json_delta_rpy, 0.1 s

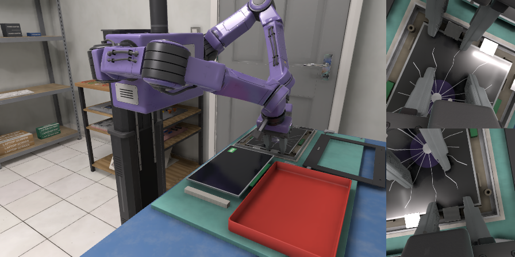R 478 67 35, -1 42 -91, 100 3 1, 38. L 449 133 38, 12 -41 -91, -96 -28 0, 47. Base. Camera 738 -745 400, -55 76 -35, 81 59 -1

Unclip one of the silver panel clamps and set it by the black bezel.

{"right": {"grip": 0.00}}
